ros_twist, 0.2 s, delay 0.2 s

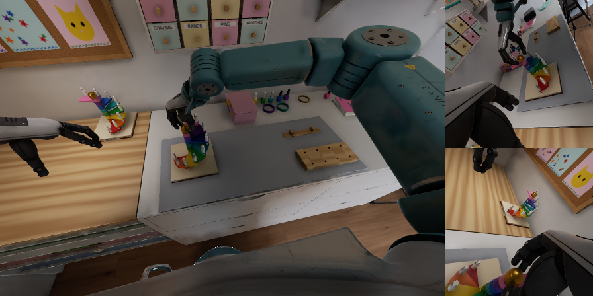R 499 31 196, 0 -1 -100, 74 67 -1, 35, tips 15 22 124, 24 72 125, 6 72 125. L 416 303 232, 0 0 -100, -58 82 0, 96, tips 15 12 123, 21 -106 124, 4 -106 125. Base. Head -12 52. Camera 131 -16 537, 60 -13 -79, -21 -98 0

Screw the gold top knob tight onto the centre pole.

right_twist: {linear: {x: 0.001, y: 0.004, z: -0.002}, angular: {x: -0.02, y: 0.01, z: 1.62}}
right_gripper: {position: 0.036}
right_thumb: {thumb_x: 0.000, thumb_y: 0.000, thumb_z: 0.000}
right_index: {index_x: 0.000, index_y: 0.000, index_z: 0.000}
right_middle: {middle_x: 0.000, middle_y: 0.000, middle_z: 0.000}
left_twist: {linear: {x: 0.000, y: 0.000, z: 0.000}, angular: {x: 0.00, y: 0.00, z: 0.00}}
left_gripper: {position: 0.096}
left_thumb: {thumb_x: 0.000, thumb_y: 0.000, thumb_z: 0.000}
left_index: {index_x: 0.000, index_y: 0.000, index_z: 0.000}
left_middle: {middle_x: 0.000, middle_y: 0.000, middle_z: 0.000}
cmd_vel: {linear: {x: 0.000, y: 0.000}, angular: {z: 0.00}}
head: {pan: 0.00, tilt: 0.00}
